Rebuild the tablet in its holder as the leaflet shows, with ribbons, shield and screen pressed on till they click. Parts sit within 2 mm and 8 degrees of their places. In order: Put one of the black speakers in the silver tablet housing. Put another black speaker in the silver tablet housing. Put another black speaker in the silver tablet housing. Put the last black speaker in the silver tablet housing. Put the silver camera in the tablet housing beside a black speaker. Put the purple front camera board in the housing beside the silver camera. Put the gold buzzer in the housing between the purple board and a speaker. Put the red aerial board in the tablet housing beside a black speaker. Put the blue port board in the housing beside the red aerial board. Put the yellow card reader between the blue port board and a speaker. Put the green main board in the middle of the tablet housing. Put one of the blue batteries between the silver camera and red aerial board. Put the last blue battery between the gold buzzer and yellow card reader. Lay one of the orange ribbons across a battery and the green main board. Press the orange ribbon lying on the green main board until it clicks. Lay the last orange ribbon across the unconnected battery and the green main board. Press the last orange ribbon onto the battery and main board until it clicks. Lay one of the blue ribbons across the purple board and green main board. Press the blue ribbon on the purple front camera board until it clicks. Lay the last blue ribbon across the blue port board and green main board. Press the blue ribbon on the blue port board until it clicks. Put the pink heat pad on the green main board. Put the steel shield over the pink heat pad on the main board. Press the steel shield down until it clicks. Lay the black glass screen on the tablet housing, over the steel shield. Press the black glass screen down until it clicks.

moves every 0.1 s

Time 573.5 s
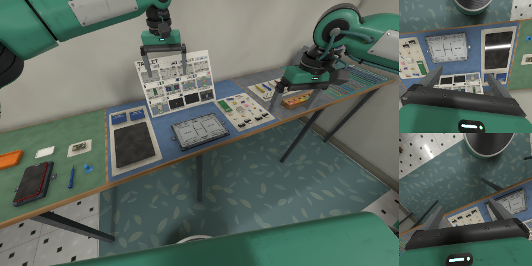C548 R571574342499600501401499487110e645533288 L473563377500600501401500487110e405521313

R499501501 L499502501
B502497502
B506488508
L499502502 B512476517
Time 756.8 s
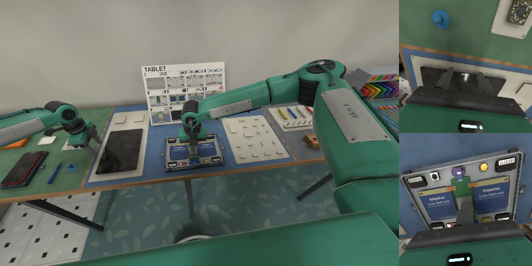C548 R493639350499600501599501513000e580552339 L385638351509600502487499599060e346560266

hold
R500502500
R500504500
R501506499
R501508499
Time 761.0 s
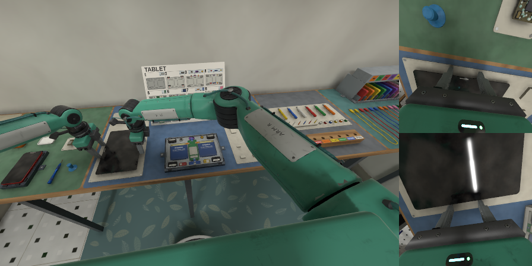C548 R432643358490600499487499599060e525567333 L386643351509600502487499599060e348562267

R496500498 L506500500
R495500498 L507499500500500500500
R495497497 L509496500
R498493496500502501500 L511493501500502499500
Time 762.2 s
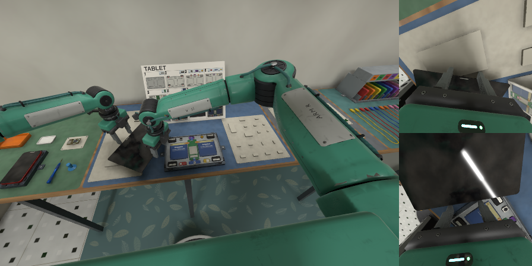C548 R459632344493600504541499591060e550552340 L417632363506600498540500591060e360558287

R534493483501526502500e533488502 L565496512499526498500e535500537
R533494485501526502500e531489501 L566498511499526498500e537499538
R532498486501526502500e528491499 L567500508499526498500e542504535
R531497489501526502500 L568499508498526498500e544503534
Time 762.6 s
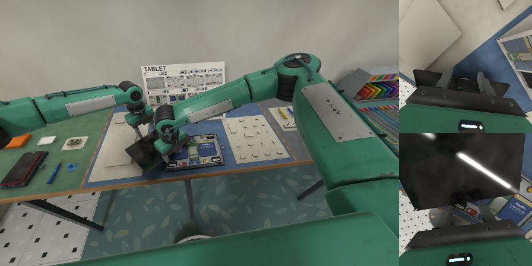C548 R474631336495600506572499570061e563548340 L442631369505600496571500570060e375558302

R530497490501526502500 L569500506498526498500e548504532
R530498492502526502500 L570500504498526498500e550504530
R529499494502526501500 L570500502498526498500e551505526
R528500496502526501500 L569502499498526499500e554508524
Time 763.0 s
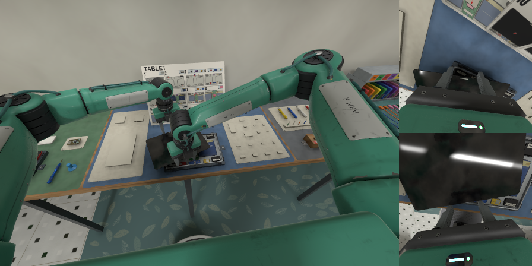C548 R487631331497600507592500539061e574546339 L470631373503600494592499539060e396560315

R524497500503523501500 L562500498498523499500e549504518
R520499502503519500500 L552502495498519499500e545504515
R514499504502514500500 L538502494498514499500
R509499505503509500500 L525502493498509500500
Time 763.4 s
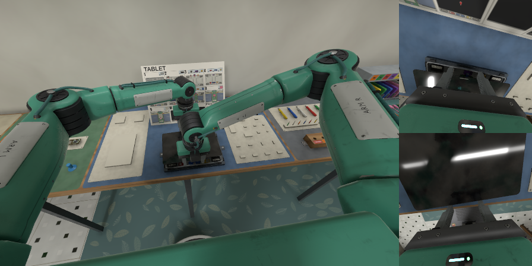C548 R494631329499600507599500516061e581545338 L488631374502600494599499516060e413561321

R504499506503505500500 L513501492497505500500
hold
hold
R500499507
L503502492
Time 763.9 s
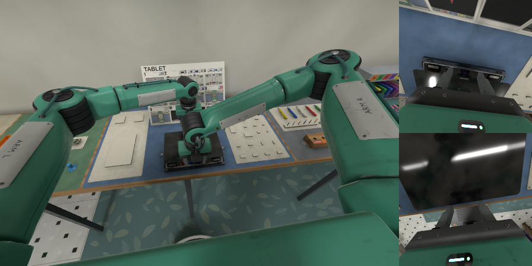C548 R495631329499600507599500514061e582545338 L490631374502600494599499514060e416561321

R500503507 L503506492
R500507507502502500500 L503510492497501500500
R499510507 L502514493496502500500
R499511508502502500500 L502516493
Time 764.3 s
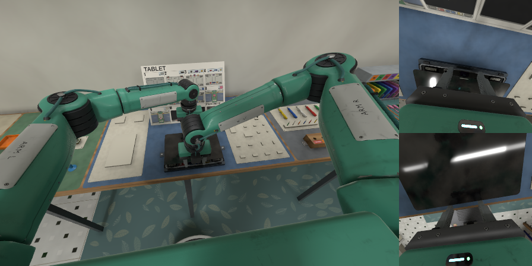C548 R495635329499600506599500513061e582547338 L490635374502600493599499513060e417563321

R499511507 L502515493
R500510507 L502513492497501500500
R500507507 L502510492
R500505507 L502507492
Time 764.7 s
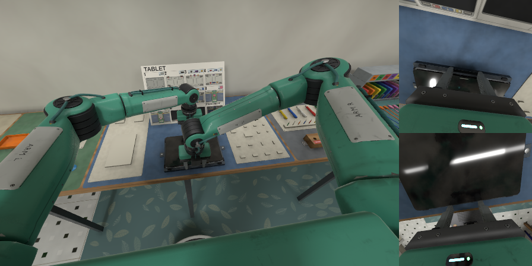C548 R495639329499600505599500512061e581550338 L490640374502600492599499513060e418567321

L502504492
hold
R500499504 L502502495
R500499502 L501502497
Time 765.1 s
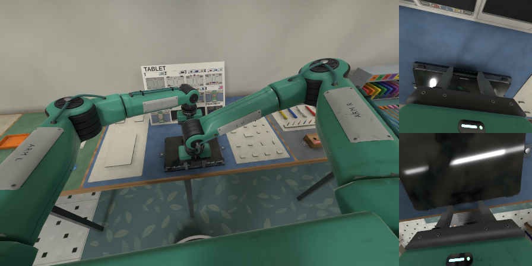C548 R495639329499600506599500512061e581551338 L491640374502600492599499513060e418567321

R501500500502501500500 L501502499
R501500498 L500501501
R501498498 L500497501
R500495500 L500493498
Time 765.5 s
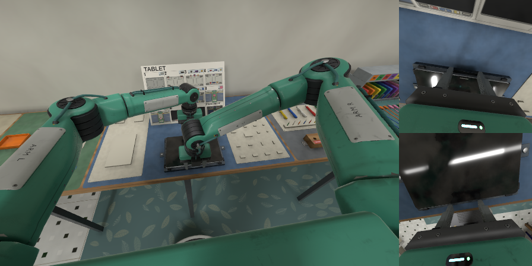C548 R495638329499600507599500512060e581550338 L491639375502599490599500512060e419567321

R499496507501500500500 L501493490501500500500e495492500
R498498513502499500500 L501497484e490493498
R498501514 L501501484501499500500e491498498
R498504511501499500500 L501504488501499500500e493500498
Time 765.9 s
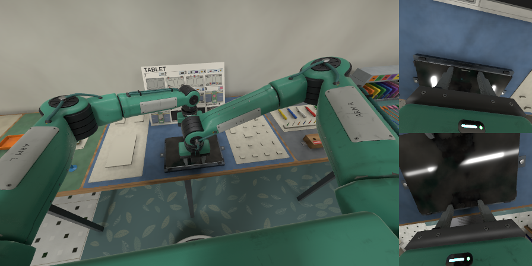C548 R495638334499600509599500512060e581550338 L491639369502600492599499513060e416566321

R499506505 L501505493
R500506501 L500506497
R500506499 L500507499
R500507499 L500508499
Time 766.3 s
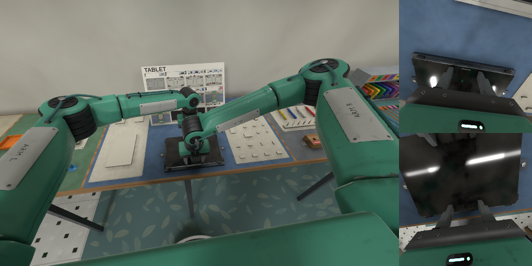C548 R494639335499600510599500513060e581551339 L491640369502600492599499513060e415566321

R500508499
hold
hold
R501499500 L499499499
R502490500 L498490499
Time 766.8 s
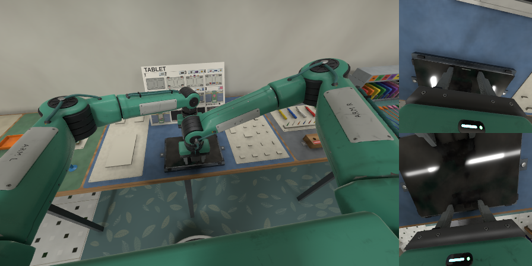C548 R495639335499600509599500513060e581551338 L491639368502600492599499513060e415566321

R504478500 L495479498
R509471500500500500540 L491470496501500500540
R518469503499500500540 L482468493502500500540e478478495
R527471506497500499540e531480488 L473470492503500500538
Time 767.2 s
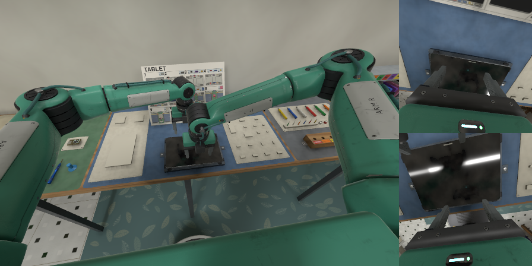C548 R500626336499600508599500513092e587544336 L485626367502600494599499513105e409559320

R535475508496500499529 L465476491503500501500
R538482508496500499500 L461483489503500501500
R537490508497500499500 L463491490503500500500
R531496507497500499500 L469496492503500500500e472492486
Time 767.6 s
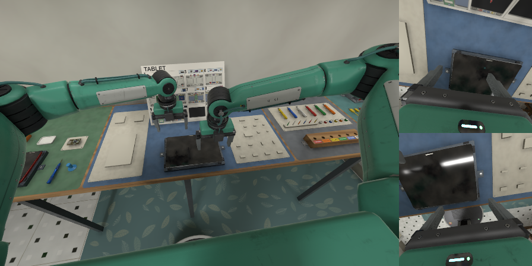C548 R516619340500600503599500513110e604540329 L470620363501600499599499513110e393554314

R522499505 L477498494e481495490
R514500503499500500500 L485499495501500501500e489498494
R507501500
L498501499
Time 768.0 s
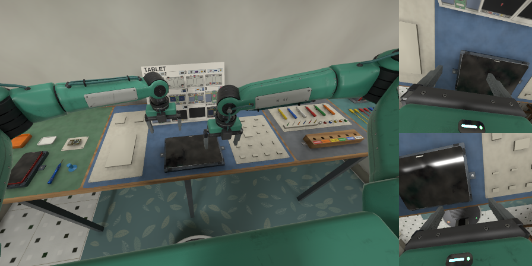C548 R522619341500600501599500513110e610541326 L464620362500600501599499513110e387553310

hold
hold
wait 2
R499501499 L499501499
R498501499
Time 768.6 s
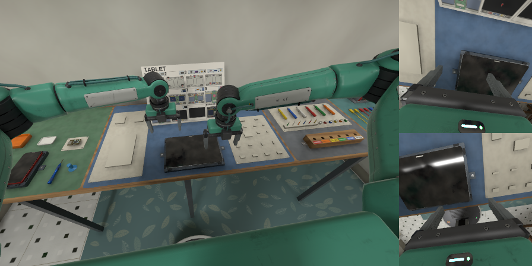C548 R521619341500600501599500513110e610540326 L464620362500600500599500513110e387553310

hold
hold
hold
R500500499
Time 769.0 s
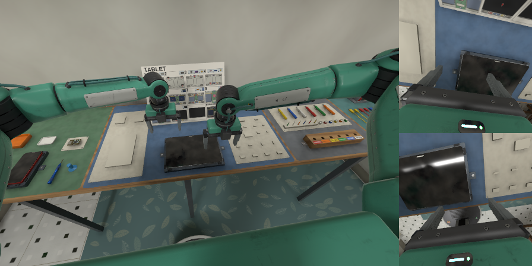C548 R521619341500600501599500513110e610540326 L464620362500600500599500513110e387553310

hold
hold
hold
hold
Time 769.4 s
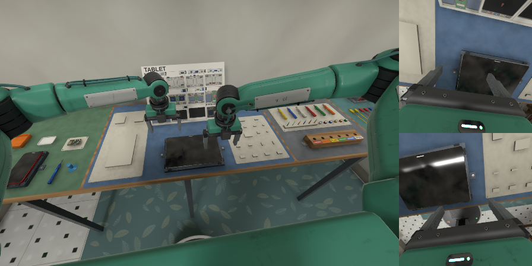C548 R521619341500600501599500513110e610540326 L464620362500600500599500513110e387553310

done
